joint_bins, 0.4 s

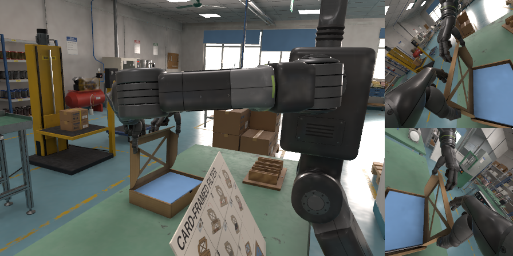R joints 60 44 -60 92 81 -53 -16, 539 -133 218, 9 15 -98, 58 79 18, 81, tips 15 -2 124, 24 94 125, 7 94 125, -10 40 66, -21 39 59. L joints 85 30 -96 77 112 -39 -34, 559 32 216, 5 -16 -99, -38 91 -17, 81, tips 15 2 124, 24 -94 125, 6 -94 125, -10 -40 66, -21 -39 60. Torso joints 388. Base. Camera 8 803 502, 40 -89 -23, -91 -41 4

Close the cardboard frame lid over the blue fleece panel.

99 146 135 155 139 157 111 210 128 128 129 128 128 128 128 128 128 128 128 128 128 128 128 105 152 139 158 140 145 98 211 128 128 128 128 128 128 128 128 128 128 128 128 128 128 128 128 128 128 128
